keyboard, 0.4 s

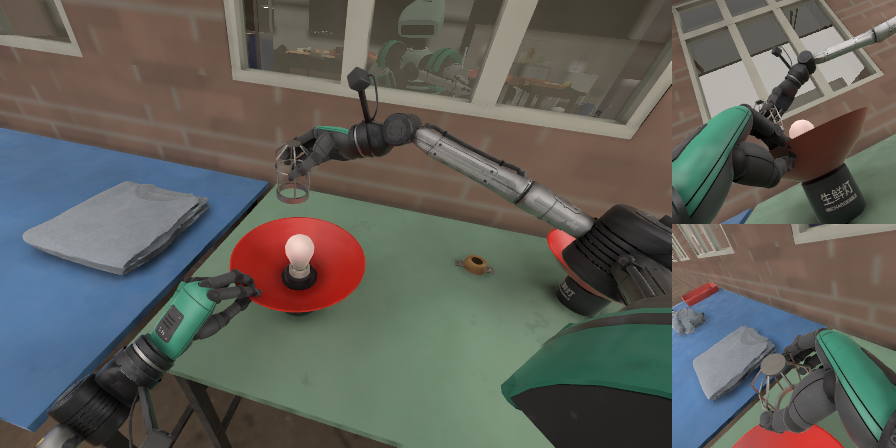R -69 230 497, -78 59 -23, -29 -1 96, 63, tips 15 3 125, 21 78 124, 4 84 125, -13 81 121, -27 81 110. L -110 373 292, 60 38 70, -17 92 -35, 0, tips 15 -42 123, 24 -51 125, 6 -54 124, -10 -43 56, -22 -42 51. Base. Head -32 28. Camera 489, 5 59 80, 100 -9 0

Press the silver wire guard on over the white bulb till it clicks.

R> d19 r5 s81 q2 x15
